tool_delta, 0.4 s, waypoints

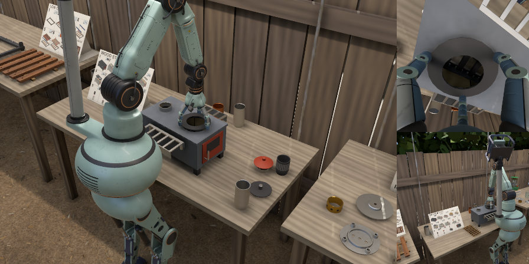R -12 1024 1525, 0 100 0, -73 0 68, 126, tips 0 -72 148, 60 35 149, -63 36 148. Base. Camera 1902, 0 58 81, 100 0 0

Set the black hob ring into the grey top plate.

R500500508500500500485t498520502i471488502m534482502 B500500500
